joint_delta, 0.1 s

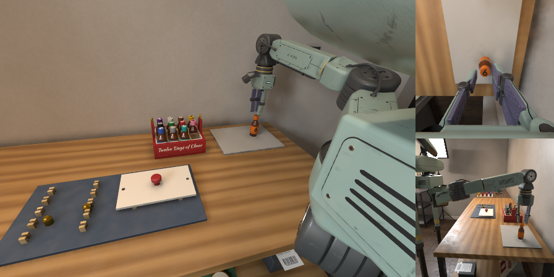R joints 53 107 -85 67 -75 101 -74, 807 -185 133, -1 1 -100, 100 1 -1, 30. Torso joints 618. Base. Camera 131 222 418, 83 -24 -50, -26 -97 3

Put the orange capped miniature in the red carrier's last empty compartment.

R500502498500497499496500 B500500500
